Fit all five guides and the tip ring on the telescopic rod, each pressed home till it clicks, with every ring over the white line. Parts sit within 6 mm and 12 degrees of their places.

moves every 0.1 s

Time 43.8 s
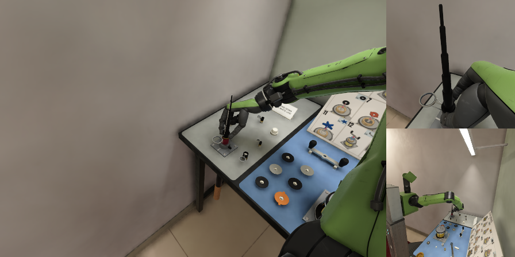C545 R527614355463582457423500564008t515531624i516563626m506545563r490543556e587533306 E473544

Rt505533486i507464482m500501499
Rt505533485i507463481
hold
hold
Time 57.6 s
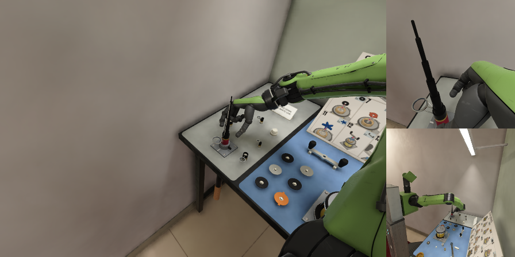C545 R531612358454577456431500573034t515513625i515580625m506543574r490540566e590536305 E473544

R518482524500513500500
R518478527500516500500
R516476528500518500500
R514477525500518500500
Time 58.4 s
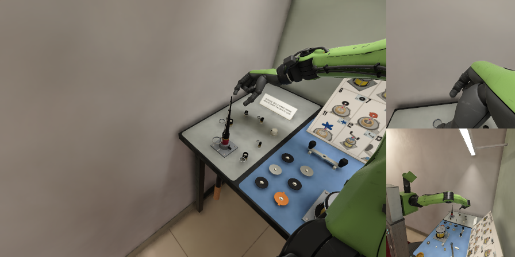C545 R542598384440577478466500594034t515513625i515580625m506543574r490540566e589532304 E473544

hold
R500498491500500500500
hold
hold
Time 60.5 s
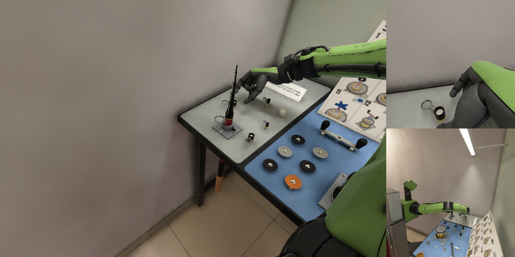C545 R543597384439577479467500594034t515513625i515580625m506543574r490540566e590532304 E473544

R495505490500502500500i500495500
R492509490500503500500t500506500
R490511490500504500500t500505499i500496500
R491510490500504500500t500505499i500496500
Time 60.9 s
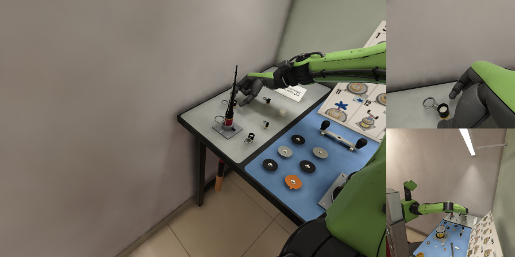C545 R540601383438576481471500596024t515520625i515575625m506543574r490540566e590533304 E473544

R493506491500503500500t500504500i500496500
R497502492t500503500i500496500
Rt500503500i500496500
Rt500504500i500496500
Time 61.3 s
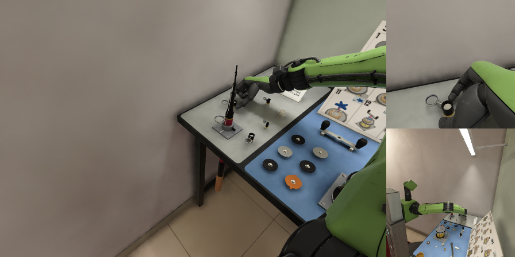C545 R538604383438576483474500596018t515524624i515570625m506543574r490540566e591534304 E473544

R500498494i500496500
Rt500503500i500496500
Rt500504500i500496500
Ri500496500
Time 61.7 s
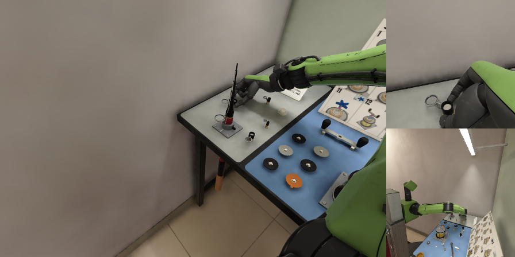C545 R538603383438576483473500596011t515528624i516566625m506543574r490540566e590533304 E473544

Rt500504500i500496500
Rt500504500i500495500
R501497493t499501500i499499500
R500493493500499499500t500508497i501491497m500500499
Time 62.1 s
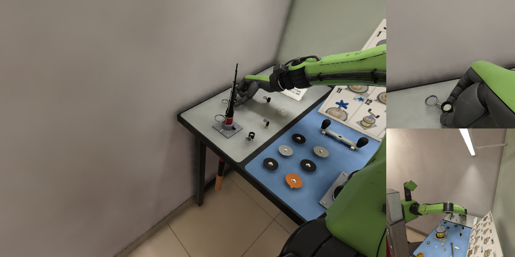C545 R538602383438576483473500596007t516531625i516563626m506543574r490540566e590533304 E473544

R500489493500498499500t502517494i503482493m500500497r500500497
R500486493501497500500t503524491i505476490
R501487492501497500500t503524491m500500497r500500497
R501492492500498500500i501477490m500500497r500500497
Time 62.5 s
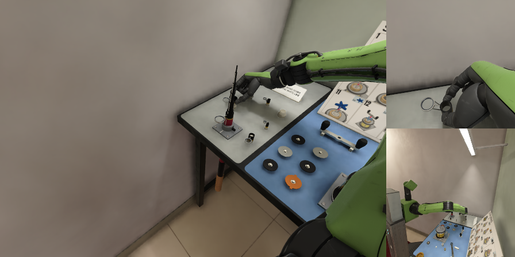C545 R538599383439577481470500595003t513534623i526560625m506544571r490540563e590532304 E473544

R500495493t507522492i494478490m500500497
Rt511520492i492478489m500500497r500500497
Rt513519492i490478489m500500497r500501497
Rt515520492m500500497
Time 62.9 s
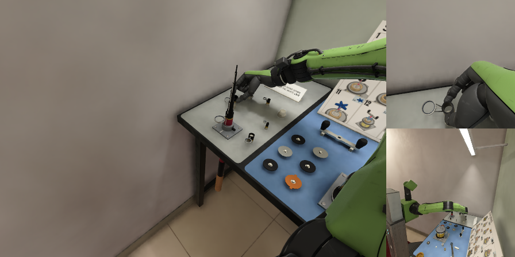C545 R538599383439577480469500595005t512532624i517560625m506544567r490541559e589531304 E473544

Ri502479491m500500497r500501498
R500497493t505526490i503480492m500500497r500501498
R500492493t499525490m500501498e506503498
R501484492e506495498
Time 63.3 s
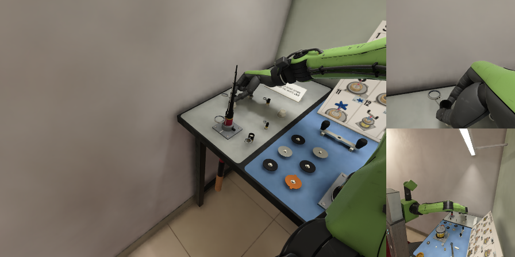C545 R537598383439576480469500595004t524533624i517561625m506544564r490542556e589531304 E473544

R501477492t496523491i503478490m500501499r500501499e506488498
R500473492e506485498
R500469492t498522491i501476489e505484498
R500470492e505485498
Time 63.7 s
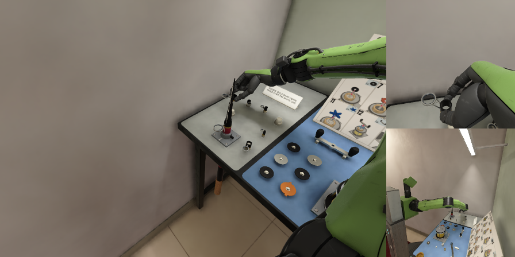C545 R537597383439576480469500595005t517534624i522562625m506545563r490543556e589531304 E473544

R501474492e506486498
R501476491t505522491e506487498
R500475491e506487498
R500475491e506486498
